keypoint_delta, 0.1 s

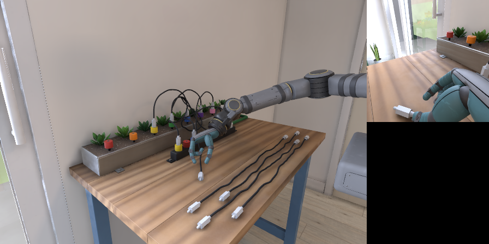R 50 314 607, -6 71 -70, -99 3 12, 13, tips 12 21 104, 13 58 105, 5 36 62. Base. Camera 354, 0 30 95, 100 1 0

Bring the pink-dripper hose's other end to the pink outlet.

R501502494507500499497500499t500500500i500500500m500500500 B500500500
